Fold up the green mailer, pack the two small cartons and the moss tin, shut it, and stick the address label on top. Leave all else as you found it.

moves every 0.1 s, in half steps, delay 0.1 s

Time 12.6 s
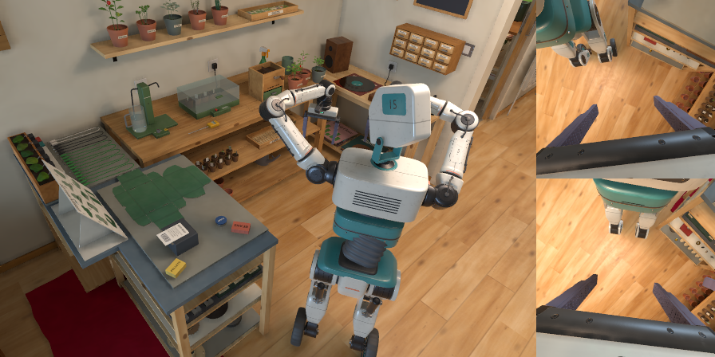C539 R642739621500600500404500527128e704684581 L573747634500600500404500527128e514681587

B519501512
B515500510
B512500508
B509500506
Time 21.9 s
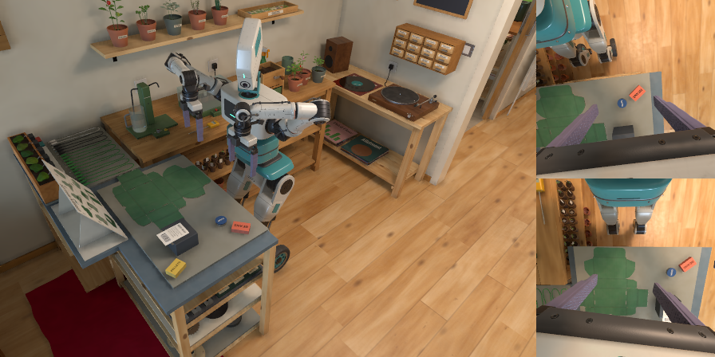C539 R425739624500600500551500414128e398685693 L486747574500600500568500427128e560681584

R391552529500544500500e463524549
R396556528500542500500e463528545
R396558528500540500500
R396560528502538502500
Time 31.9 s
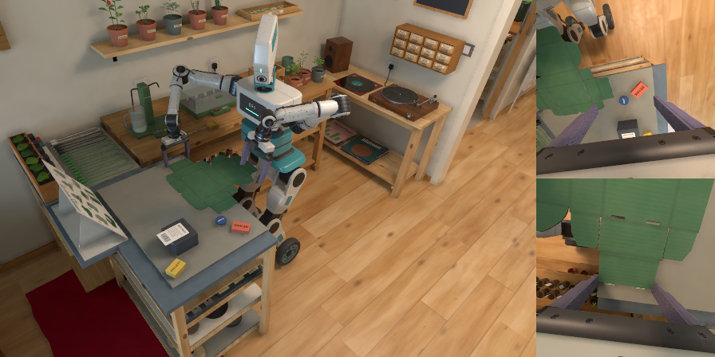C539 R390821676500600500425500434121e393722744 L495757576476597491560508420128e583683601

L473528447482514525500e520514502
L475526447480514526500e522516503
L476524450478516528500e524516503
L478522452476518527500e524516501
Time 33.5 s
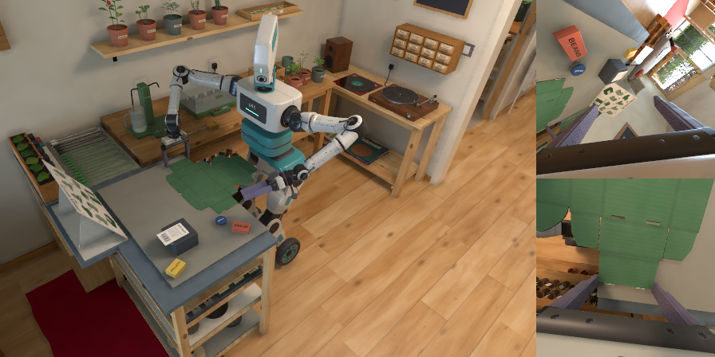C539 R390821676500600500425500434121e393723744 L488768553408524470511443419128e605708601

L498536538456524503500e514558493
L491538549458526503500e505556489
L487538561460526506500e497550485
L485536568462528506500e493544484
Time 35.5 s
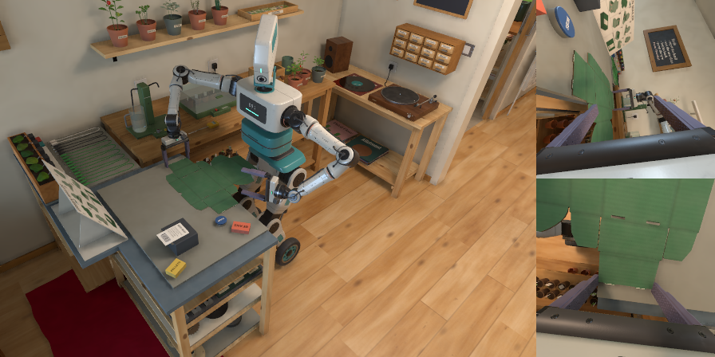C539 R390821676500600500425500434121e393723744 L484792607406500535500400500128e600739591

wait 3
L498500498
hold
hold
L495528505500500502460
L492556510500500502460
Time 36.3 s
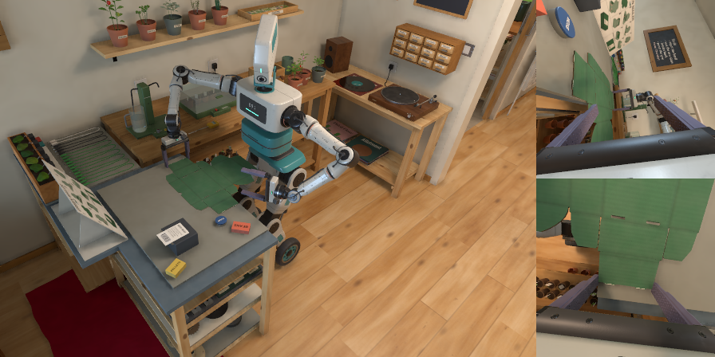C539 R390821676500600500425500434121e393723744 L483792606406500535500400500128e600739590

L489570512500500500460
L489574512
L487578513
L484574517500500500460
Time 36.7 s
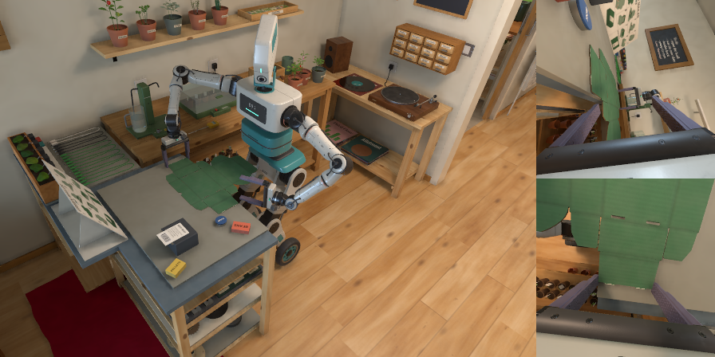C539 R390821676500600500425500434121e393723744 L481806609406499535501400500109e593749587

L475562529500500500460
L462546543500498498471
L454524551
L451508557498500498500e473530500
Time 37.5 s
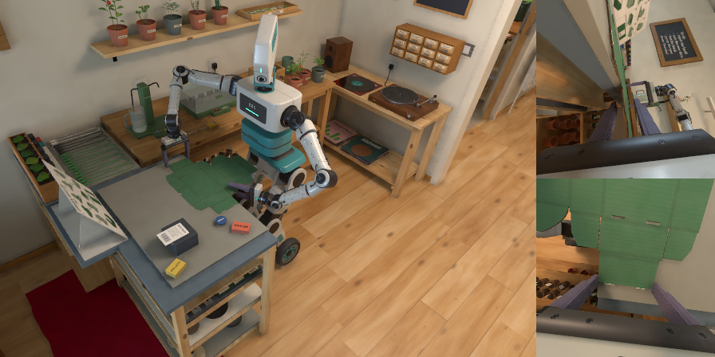C539 R390821676500600500425500434121e393722744 L464821628406499535501400500040e579769587

L476500527
hold
hold
L500500498500500500460
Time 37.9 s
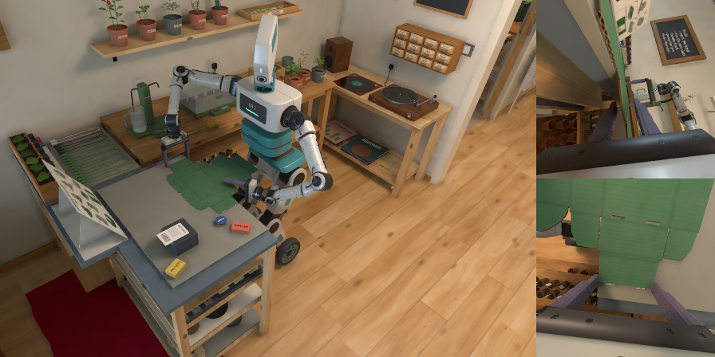C539 R390821676500600500425500434121e393723744 L458821635406500535500400500040e576774589

hold
hold
hold
hold
hold
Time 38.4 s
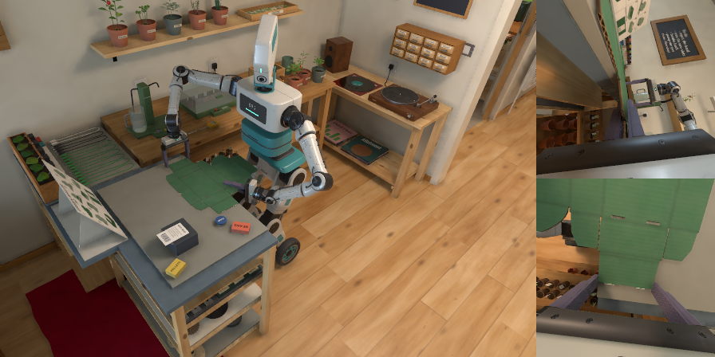C539 R390821676500600500425500434121e393723744 L458821634406500535500400500003e576774589

hold
hold
R500506502500500500510
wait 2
R502506502
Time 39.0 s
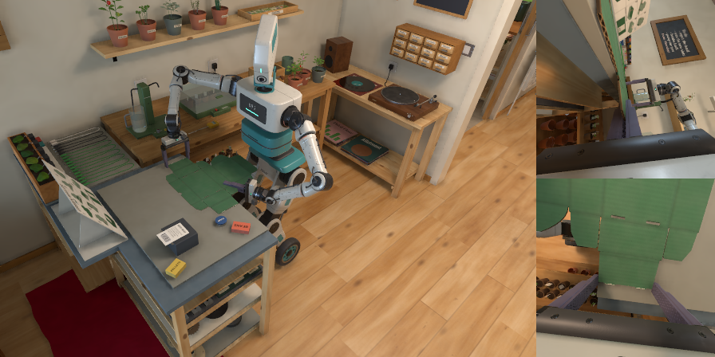C539 R390821676500600500425500434128e393723744 L458821634406500535501400500003e576774589

R505496495 L500498500505500495500
R511478480 L500496500511500488500
R517460452500500498462 L500494500516500481500
R526456426 L500492500522500476500
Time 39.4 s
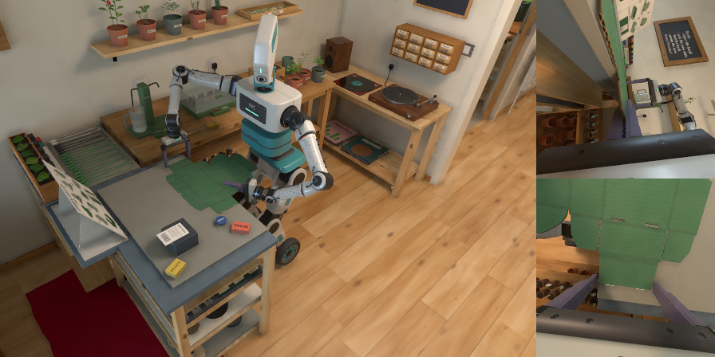C539 R391819674500600500425500434128e393722743 L458820634406502535496400496003e577773588

R534462409502500498500 L498492500525500471500
R538470402503500497500 L497492497528500467500
R538476400503500497500e520492398 L497492497530500466500
R539480398503500497500e529494398 L497494497532500464500
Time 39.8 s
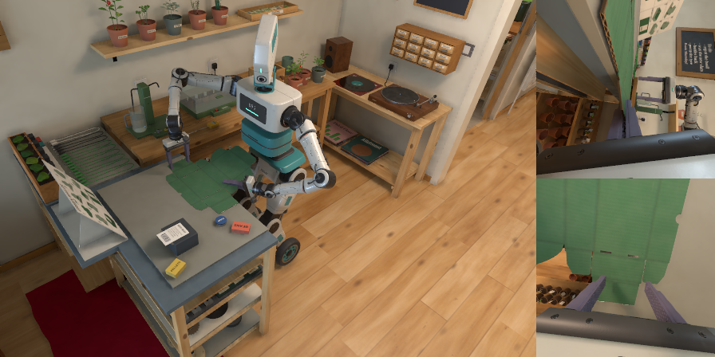C539 R398811655502600501425502434090e394719725 L458818634408515536476405479003e578767586

R539484398503500495500 L497494497533500462500
R539490398503498495500 L495492497535500461500
R539494398503498495500 L493492496535500461500
R539498396505500495500 L491492496535502461500
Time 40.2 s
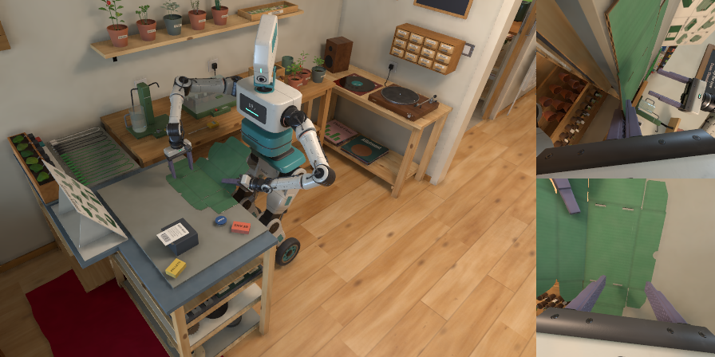C539 R407807633506600505426508434090e402721702 L457816633414530542453423457003e574757580

R534508409505500495500 L491494496535502461500e427414468
R525518434503500497500 L491496494533500462500
R513516460500500498500 L493496494533500462500
L491496494532500464500e426428494
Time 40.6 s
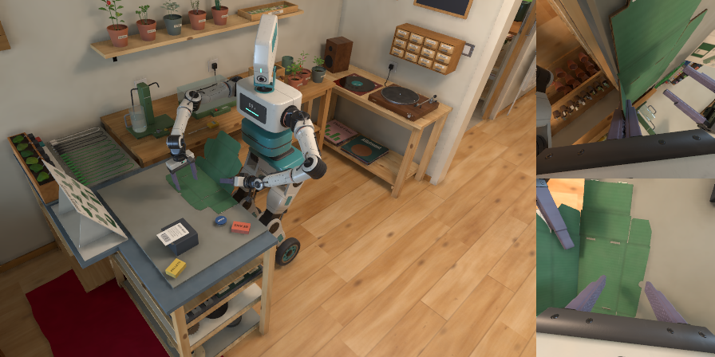C539 R416808614510599510426514434090e418729681 L456814632424541551435452441003e560740574

R497502497 L491498494530500468500e434450502
L493500496527500469500e439458505
L493500496524500473500e452470506
L495500497520500476500e468488505
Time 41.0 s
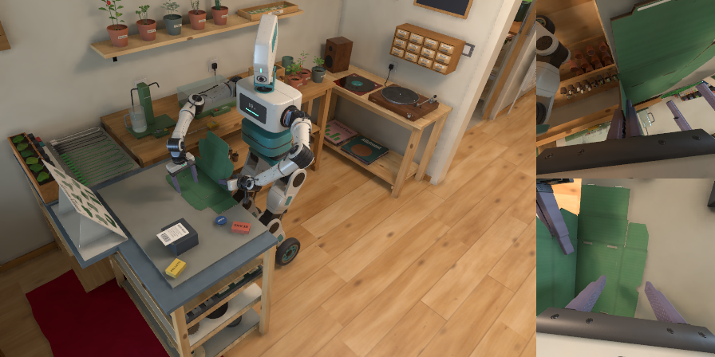C539 R416809612511599510427514434090e421731679 L454814630435546561427483434003e545727573

L496500499514500483500
L498500500508500493500
hold
hold
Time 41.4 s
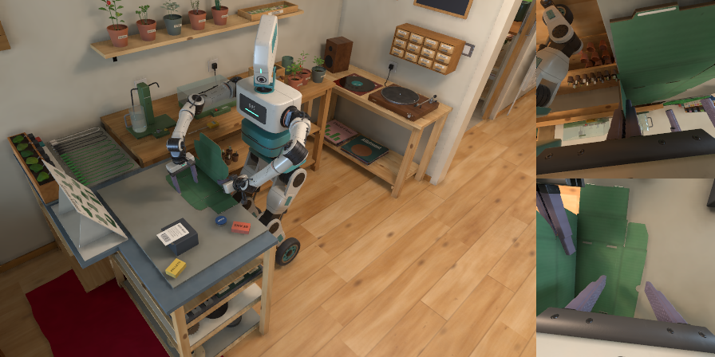C539 R416809612510599509426514434090e421731679 L453814630441547566425499434003e541725574

hold
R498516498500502500500 L500496500504500501500e513512497
R498530498 L500492500507500504500e522520495
R498536500 L502492498509500506500
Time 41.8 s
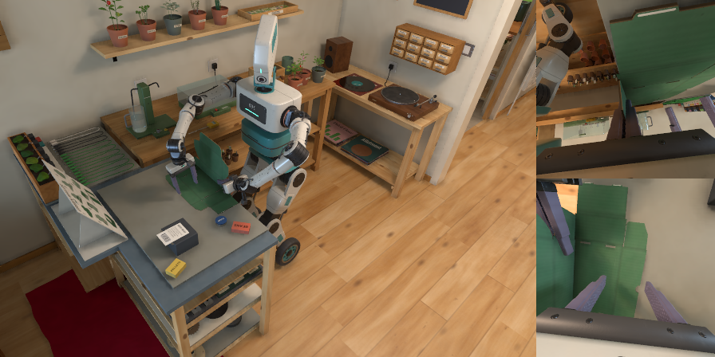C539 R416812611511599509426514434090e421732678 L453813630441546566425499433003e542726574

R498534500 L502494498509500506500
R500528500
R500518500 L500498500
R498512500
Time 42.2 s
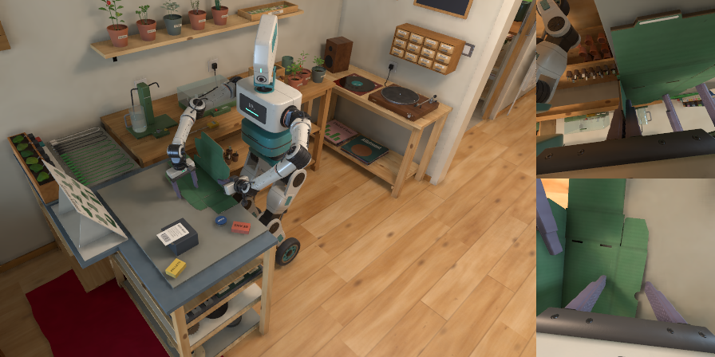C539 R416818611511599509426514434090e422736678 L454812629439541568425499434003e544729573

R500506500 L500500500
R509502506
R517502514
R524500522
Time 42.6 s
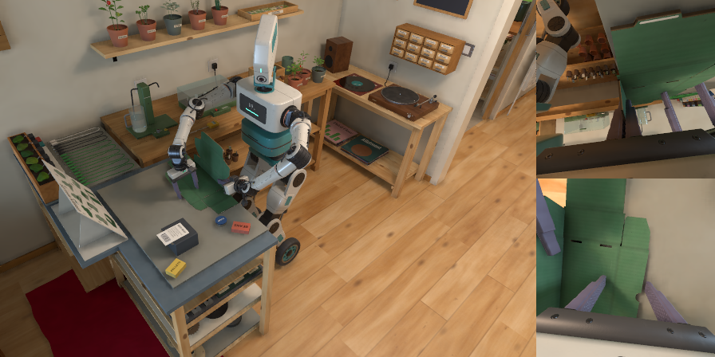C539 R417819612510599509426513434090e421736678 L454812629439541568425499434003e544729573

R524502522500500500500
R517504514497500505500 L495502497498498500500
R517506508492500508500 L491504494494496499500e506504499
R515506505492498508500 L489506494492496498500e506504499
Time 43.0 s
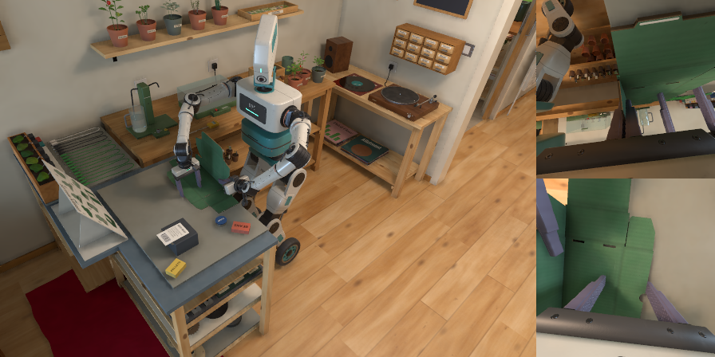C539 R419820615504600504424506435091e414731684 L455813631442543569424501435003e544728573

R513504505492498508500e489476514 L487504493492496498500e502498500
R513502505490498510500 Le504498499
R513498505489498512500
R515498505490498510500 L490500492497496503500
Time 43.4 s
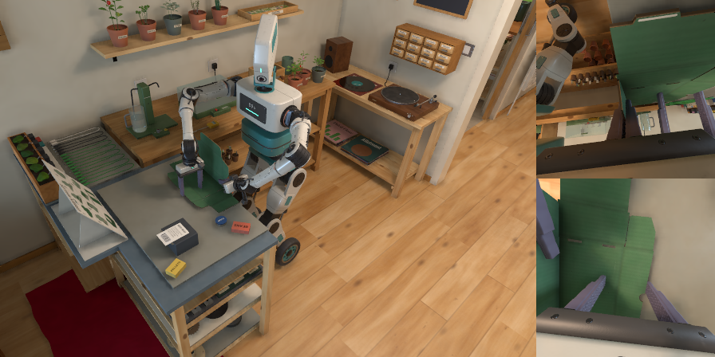C539 R419819615495600496424494435091e412726687 L455814631443547567424501435003e543727573

R515498505490498510500
R515498505492498508500
R517496506497498505500
R519490508506498493500
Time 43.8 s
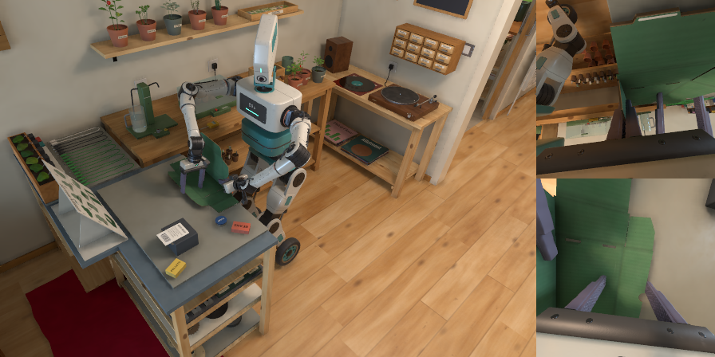C539 R420817616485598488425481436090e411720690 L455814631443547567424501435003e543727573

R520484511514498483500
R522480511520498476500
R524476511522498472500 L488498489
R526476514522498472500 L488498489
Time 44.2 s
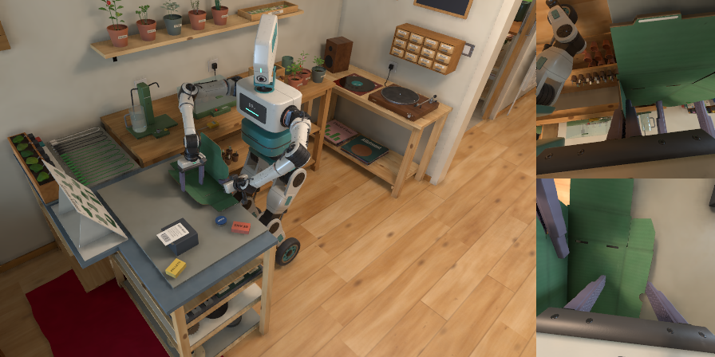C539 R421813617496600498424496435092e411721689 L455814631443547567424501435003e543727573

R524478513520496476478
R517484514514496481500
R513490517509498486460
R512498521508500492460
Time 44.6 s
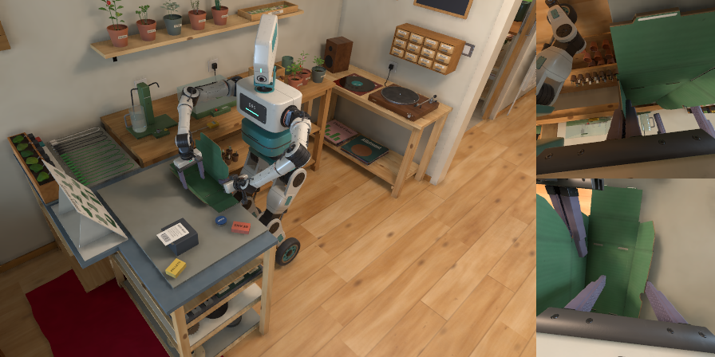C539 R423808619511599509425514435087e413724686 L454814631443547567424501435003e543727573

R511502525508500493474
R514500528506498493500
R517500532506498493500
R519506535505500495500
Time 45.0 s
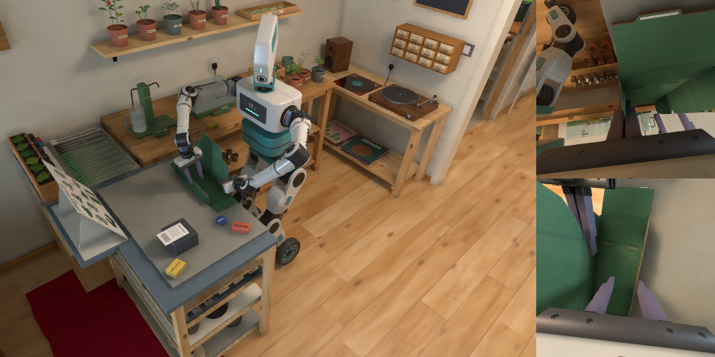C539 R426808624515598513426520435051e412725688 L454814631443547567424500435003e543727574

R517514534
R514520532
R510520527
R506520518
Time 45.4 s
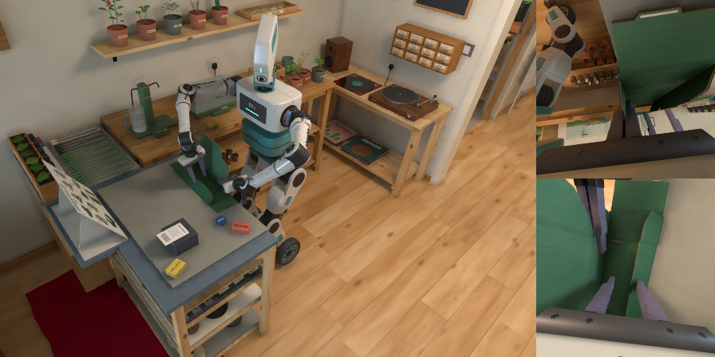C539 R429810630516598513427521435051e408724692 L454814631443547567424500435003e543727574

R506520511504500499500
R504524511
R504526511
R502526509
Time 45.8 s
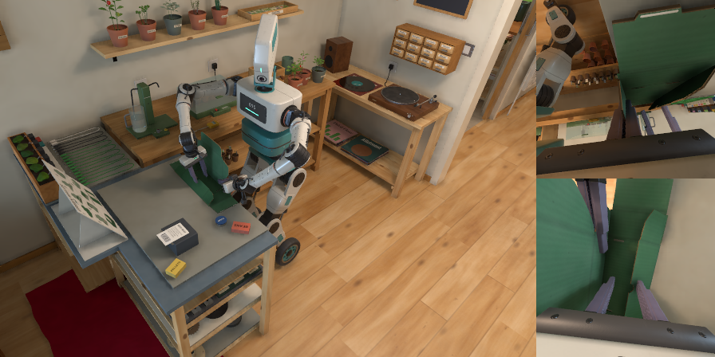C539 R430812631516598512426520435050e407724694 L454814631443547567424500435003e543728574

hold
hold
hold
hold
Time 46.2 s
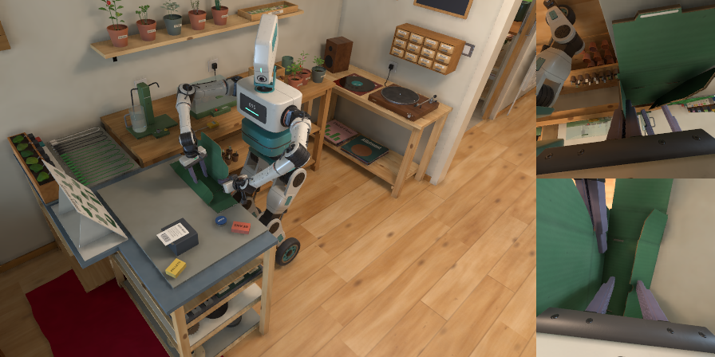C539 R430812631516598512426520436050e407725694 L454814631443547567424500435003e543728574

hold
hold
R493502503
R483482494
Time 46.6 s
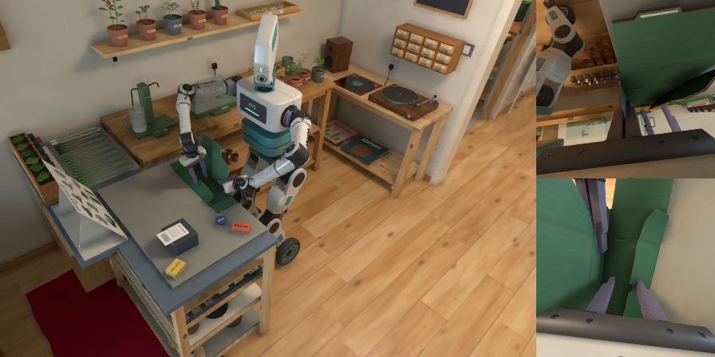C539 R430812631516598513426520435050e407725693 L454814631443547567424500435003e543728574

R470464487502500500500
R462450486500500502500
R455448490497500503500
R452454494495504505460e498472510
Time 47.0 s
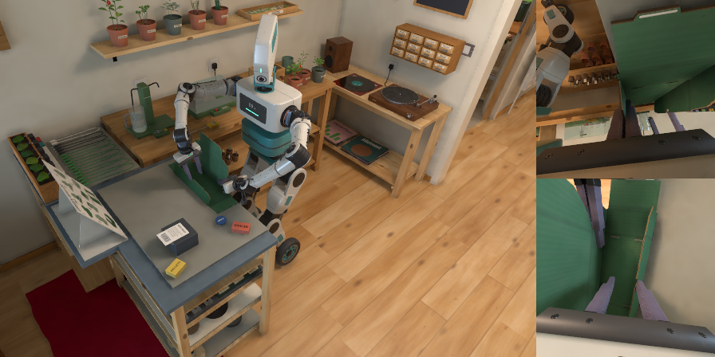C539 R422804628515598513426520436050e408723693 L453814630441547566425499434003e543728573

R456468496491524502460 L493500494
R459480499489544495460 L488500489
R454490502488554489500 L484502488e498510500
R448494505488556487460 L488506491
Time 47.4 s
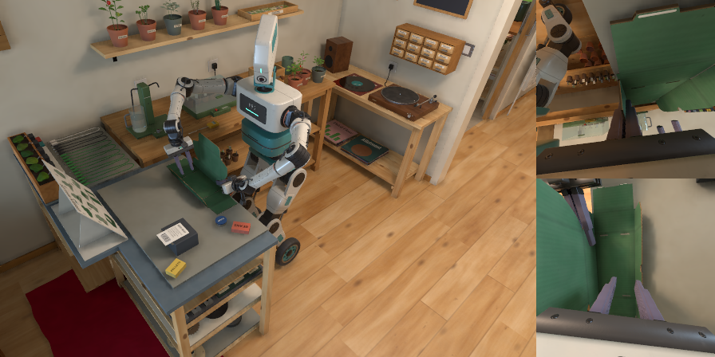C539 R413797628518598502413517453031e405718699 L451813628441547565425499433003e543728573

R443496508490556488479 L493504494
R441498510491554484500
R439504509492554482500
R438506511492554480500e480516545
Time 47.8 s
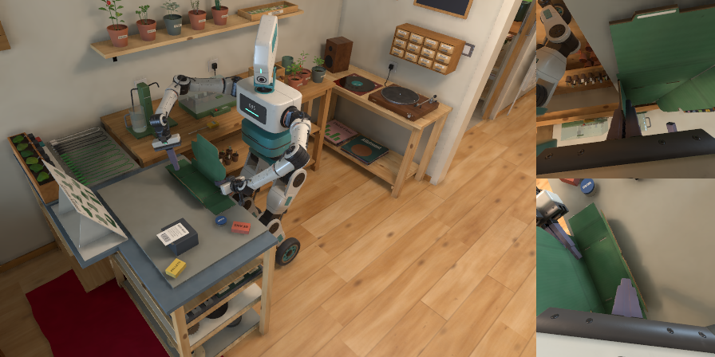C539 R398797630528595483404527496000e397722713 L450814627441547566425499433003e543729573

R442510514495552478500e483518539
R444518514495550474500e486528534
R446524515496550472500
R451532518496550472500
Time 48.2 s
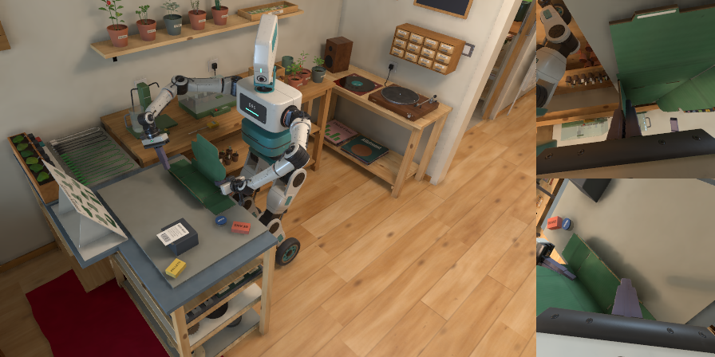C539 R387799632535589470414543527000e395726719 L450814627441547566425499433003e543729573

R463546521498548471500
R474558525499544469500
R489562522500536473500
R502558519500524482500
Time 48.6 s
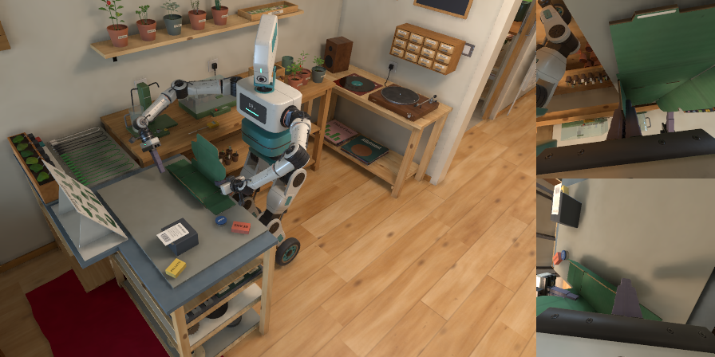C539 R380810638541579455441561553000e393735727 L450814627441547566425499433003e543729573

R506534510500512490500
hold
hold
R500502500
R500502500
